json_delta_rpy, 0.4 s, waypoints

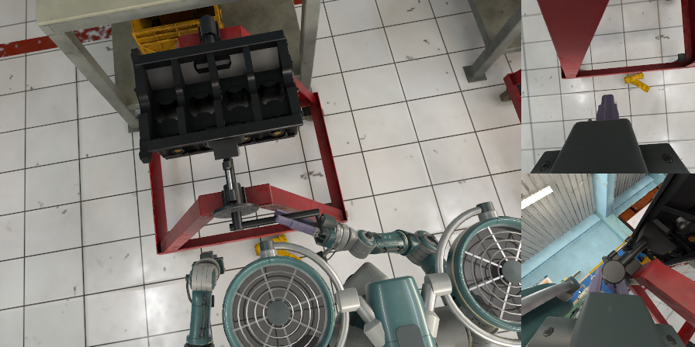R 344 219 719, 40 84 36, 68 0 -74, 18. L 302 430 473, 30 1 -95, 0 -100 -1, 0. Camera 160 241 1690, 30 1 -96, -16 -98 -6

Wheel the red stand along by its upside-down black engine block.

{"right": {"position": {"x": 2.5, "y": -59.7, "z": -1.1}, "rotation": {"roll": 0.1, "pitch": -0.2, "yaw": -0.6}, "grip": 0.00}, "left": {"position": {"x": -0.4, "y": -1.3, "z": -0.3}}}
